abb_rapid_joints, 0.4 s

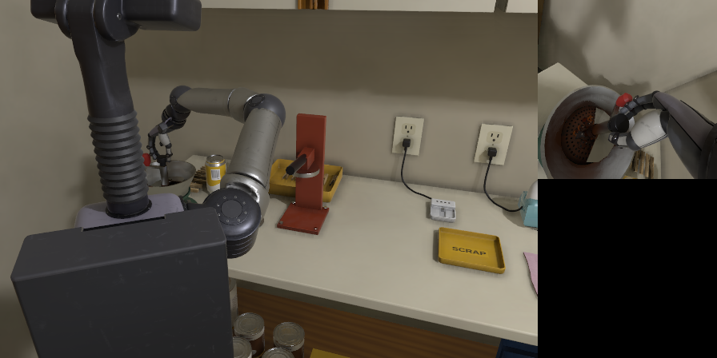R joints 121 32 58 76 -57 -48 -9, 610 -74 186, -1 -2 -100, 75 66 -2, 34, tips 13 16 105, 20 62 106, 5 62 105, -8 35 50. Torso joints 745. Base. Camera -572 -47 671, 86 -25 -44, -29 -96 -2
MoveAbsJ [121.2,32.4,57.7,76.2,-56.7,-47.7,-8.8], vmax, fine, tool0;
g_MoveTo 34.1;
Set_thumb [13.2,15.6,104.9];
Set_index [20.4,62.4,105.6];
Set_middle [5.3,62.3,105.5];
Set_ring [-8.4,35.5,49.9];
Set_torso [745.3];
Set_base [0.0,0.0,0.0];

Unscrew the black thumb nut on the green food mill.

MoveAbsJ [138.7,9.6,31.0,83.5,-68.3,-46.7,71.9], vmax, fine, tool0;
g_MoveTo 34.3;
Set_thumb [12.2,15.6,104.9];
Set_index [20.4,63.0,105.6];
Set_middle [5.3,62.9,105.6];
Set_ring [-8.4,34.3,54.9];
Set_torso [746.2];
